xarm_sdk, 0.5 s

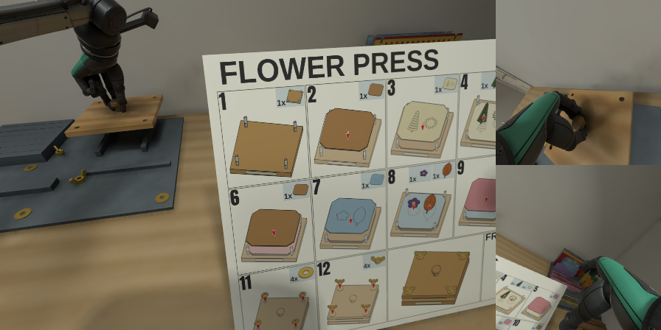R 449 -341 338, 43 0 -90, 90 0 43, 96, tips 15 -12 123, 21 106 124, 4 106 125, -13 107 122, -28 104 102. L 727 340 95, 1 0 -100, -55 -84 0, 13, tips 15 -32 124, 24 -61 125, 6 -59 125, -10 -40 60, -21 -40 54. Base. Head 3 20. Camera 233 5 310, 78 5 -62, 5 -100 -2
right.set_servo_cartesian([449.2, -341.1, 338.5, 154.8, 0.1, 89.8])
right.set_gripper_position(850)
right.move_thumb(15.0, -12.1, 123.1)
right.move_index(21.1, 105.7, 124.2)
right.move_middle(4.0, 106.3, 125.3)
right.move_ring(-12.5, 106.7, 121.6)
right.move_little(-28.1, 104.4, 102.2)
left.set_servo_cartesian([726.8, 340.2, 95.4, -180.0, -0.5, -33.2])
left.set_gripper_position(115)
left.move_thumb(15.2, -31.8, 123.7)
left.move_index(23.9, -60.6, 125.2)
left.move_middle(6.0, -59.0, 124.9)
left.move_ring(-9.5, -39.8, 59.8)
left.move_little(-20.6, -39.7, 54.0)
base.move(0.0, 0.0, 0.0)
head.move(2.9, 19.9)

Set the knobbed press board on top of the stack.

right.set_servo_cartesian([449.3, -341.2, 338.2, 154.8, 0.1, 89.7])
right.move_thumb(14.9, -12.0, 123.1)
left.set_servo_cartesian([727.1, 340.2, 105.9, -179.9, -0.5, -33.2])
left.set_gripper_position(2)
left.move_thumb(16.0, -38.1, 122.1)
left.move_index(23.6, -56.9, 124.2)
left.move_middle(5.9, -55.9, 123.7)
left.move_ring(-10.4, -41.4, 56.4)
left.move_little(-20.9, -40.6, 51.2)
base.move(0.1, 0.1, 0.0)
head.move(3.9, 19.7)
